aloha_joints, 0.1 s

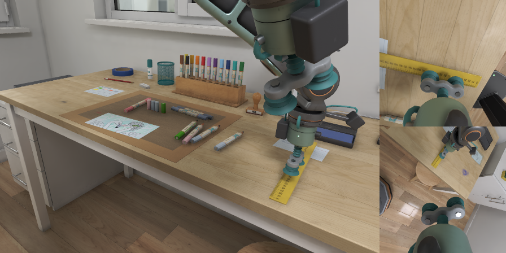R joints 136 10 50 113 37 -2 93, 542 -27 1013, 45 22 -86, 87 9 48, 40. L joints 99 -8 -3 49 -7 -50 148, 697 173 783, -1 0 -100, -70 -72 0, 40. Torso joints 640. Camera 383 -264 1088, 17 90 -41, 98 -18 3
[1.730, -0.133, -0.058, 0.860, -0.124, -0.871, 2.586, 1.00, 2.377, 0.173, 0.871, 1.981, 0.648, -0.028, 1.628, 1.00, 0.640]

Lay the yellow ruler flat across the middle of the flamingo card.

[1.723, -0.131, -0.059, 0.853, -0.123, -0.872, 2.584, 0.00, 2.377, 0.173, 0.871, 1.981, 0.648, -0.028, 1.628, 1.00, 0.640]
